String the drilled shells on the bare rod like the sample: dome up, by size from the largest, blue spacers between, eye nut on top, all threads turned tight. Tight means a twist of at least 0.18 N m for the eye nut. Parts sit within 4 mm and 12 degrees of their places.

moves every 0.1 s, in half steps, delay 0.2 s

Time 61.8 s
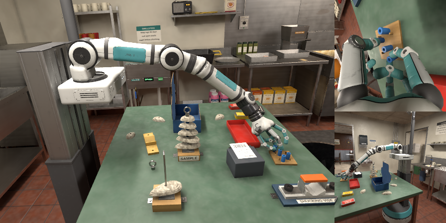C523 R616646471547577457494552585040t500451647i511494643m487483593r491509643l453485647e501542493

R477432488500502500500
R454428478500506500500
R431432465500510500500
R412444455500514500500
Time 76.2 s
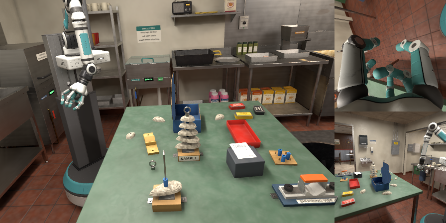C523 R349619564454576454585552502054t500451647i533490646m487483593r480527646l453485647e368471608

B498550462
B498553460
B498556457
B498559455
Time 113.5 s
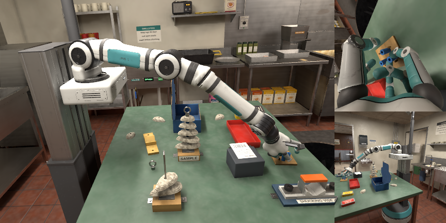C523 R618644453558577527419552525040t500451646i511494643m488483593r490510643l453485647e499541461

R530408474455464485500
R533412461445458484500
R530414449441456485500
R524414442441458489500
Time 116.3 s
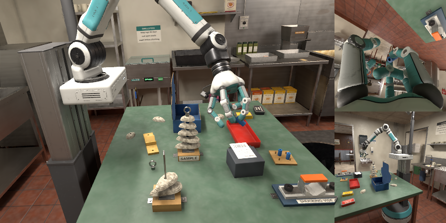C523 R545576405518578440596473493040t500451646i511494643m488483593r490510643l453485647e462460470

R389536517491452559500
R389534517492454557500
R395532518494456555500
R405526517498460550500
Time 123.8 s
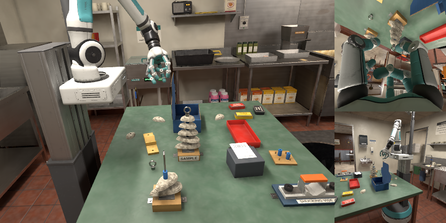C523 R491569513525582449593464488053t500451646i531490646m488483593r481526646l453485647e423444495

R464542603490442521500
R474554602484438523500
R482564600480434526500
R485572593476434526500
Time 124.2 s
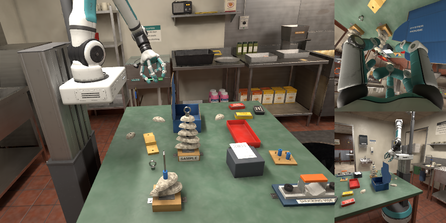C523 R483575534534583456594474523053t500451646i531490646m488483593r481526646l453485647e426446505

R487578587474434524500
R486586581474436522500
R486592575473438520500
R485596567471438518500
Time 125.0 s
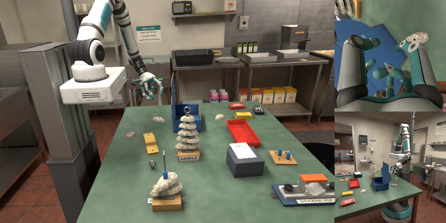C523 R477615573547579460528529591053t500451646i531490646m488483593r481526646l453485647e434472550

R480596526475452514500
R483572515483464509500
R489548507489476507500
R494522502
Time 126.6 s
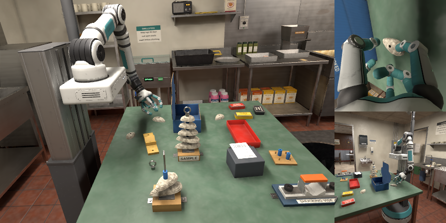C523 R472641581553577464482552584053t500451646i531490646m488483593r481526646l453485647e431498568

R522528472
R526530470
R522528476
R519526482
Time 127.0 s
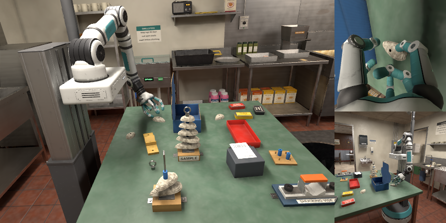C523 R474644579553577464482552583053t500451646i531490646m488483593r481526646l453485647e433500568

R513520489
R506510494
R502502496
hold
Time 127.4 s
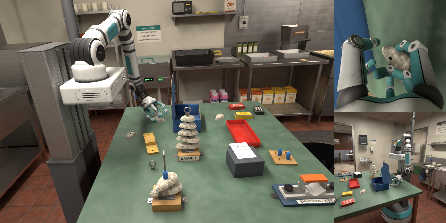C523 R478650575553577464481552583053t500451646i531490646m488483593r481526646l453485647e437504569

hold
Ri494502501r504495501
hold
Ri491503499r506492499
Ri489504497r507490496
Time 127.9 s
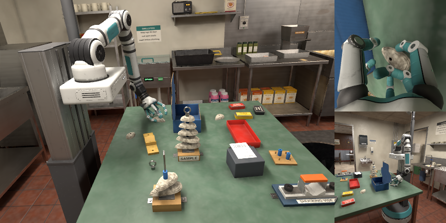C523 R479651575553577464481552583053t500451646i531490646m488483593r481526646l453485647e438505569

Ri489504496r508490495
hold
Rr509493496
Ri491506496
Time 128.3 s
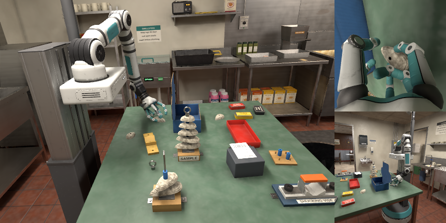C523 R479651575553577464481552583050t500451646i527490648m488483593r482522648l453485647e438505569

hold
hold
R500476498
R500448494500502500500
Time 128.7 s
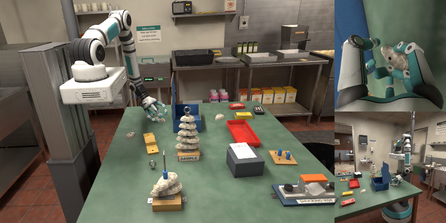C523 R479651575553577464481552583050t500451646i526490648m488483593r483522648l453485647e438505569

R501420486500508500500
R504400478500514500500
R506386473498516500500
R504382470498518500500
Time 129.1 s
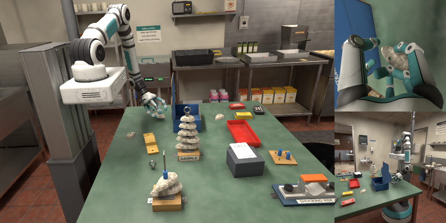C523 R479641573552577463484552584050t500451646i526490648m488483593r483522648l453485647e437495566

R503382468500522500500
R505382467500524498500
R506380469498524498500
R506380469498526500500
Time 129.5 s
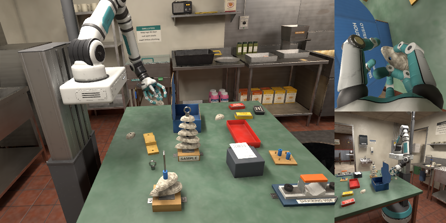C523 R479615567546577456495551586050t500451646i526490648m488483593r483522648l453485647e436475552

R505382467498526500500
R507384461498526500500
R508390449498528500500
R511402433498530500500
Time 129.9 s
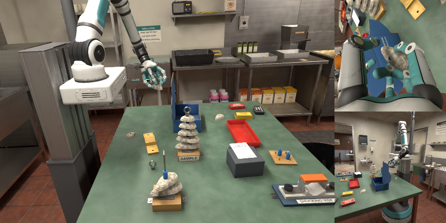C523 R480589560538577448511552585050t500451646i526490648m488483593r483522648l453485647e434459535

R515424413498530500500
R518446396498530498500
R519470384498530498500
R519488380498530500500
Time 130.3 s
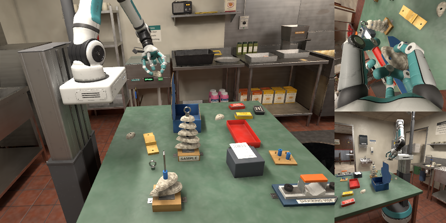C523 R482568545525577441529552580050t500451646i526490648m488483593r483522648l453485647e431450517

R519496380500530500500
R519498380500530498500
R519500378498530498500
R521500378498528500500
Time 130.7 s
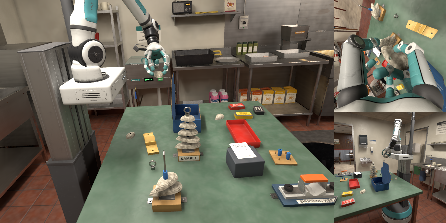C523 R485564523512577437545552573050t500451646i526490648m488483593r483522648l453485647e429446503

R521500378498528500500
R518500376498530498500
R520500376498530498500
R520500376498528500500
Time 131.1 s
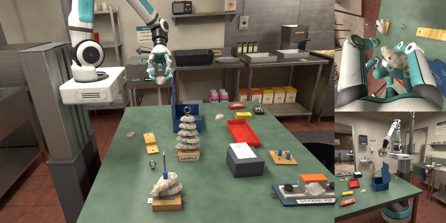C523 R489564493496577436562552559050t500451646i526490648m488483593r483522648l453485647e428445496

R521500378498528500500
R521500378498526498500
R520500376498526498500
R520500374498526498500
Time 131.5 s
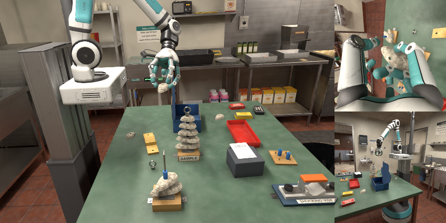C523 R492564466481577439574552543050t500451646i526490648m488483593r483522648l453485647e432445491

R520506376498524500500
R519516378498524500500
R519532382500522498500
R519548386500520498500
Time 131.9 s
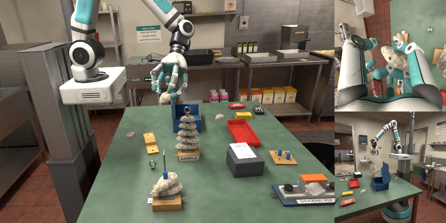C523 R495564442471577443580552529050t500451646i526490648m488483593r483522648l453485647e441448484

R516566396498520500500
R515580407498518500500
R512580423498516498500
R509572441498512498500
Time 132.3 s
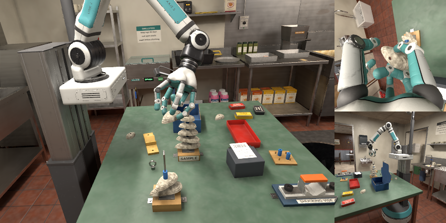C523 R499574415460577450584552513050t500451646i526490648m488483593r483522648l453485647e456455472

R505554459498508498500
R502534476
R501516490
R500504498500500500500
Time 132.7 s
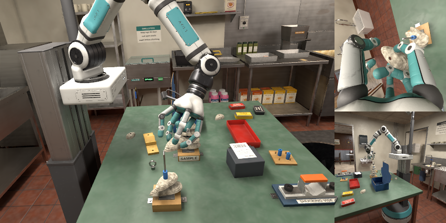C523 R501590401455576454585552503050t500451646i526490648m488483593r483522648l453485647e468466461

hold
hold
hold
hold
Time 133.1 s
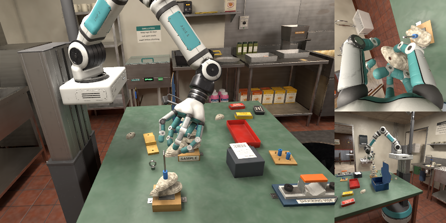C523 R501592400454576454585552503050t500451646i526490648m488483593r483522648l453485647e469468460

R496498502
R496498504
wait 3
R477504514
R456508528
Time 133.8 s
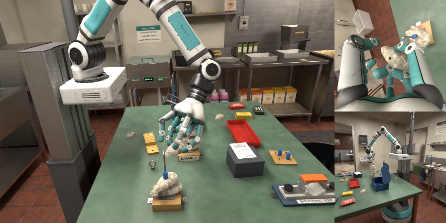C523 R501592400455576454585552503050t500451646i526490648m488483593r483522648l453485647e469468460

R452512532
R458518529
R475526518
R490530505
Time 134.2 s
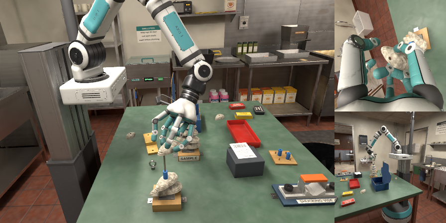C523 R494594405455576454585552503050t500451646i526490648m488483593r483522648l453485647e467465462

R496528500
R498522500
R498510500
hold
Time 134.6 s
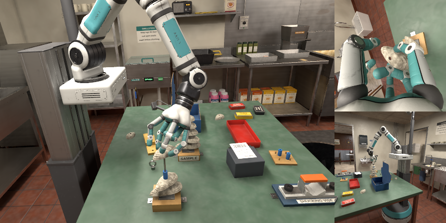C523 R491600407454576454585553503050t500451646i526490648m488483593r483522648l453485647e469467461

hold
hold
R498516500
R498534500
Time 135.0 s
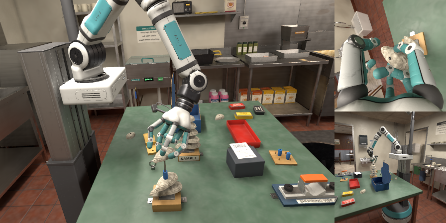C523 R491602407455576454585552503050t500451646i526490648m488483593r483522648l453485647e470468461

R498540500
R498538500
R498538500
R498538500
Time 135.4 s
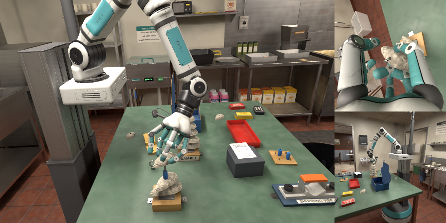C523 R491608407454576454585553503050t500451646i526490648m488483593r483522648l453485647e473472459

R498536500
R498532500
R498526500
R498520500
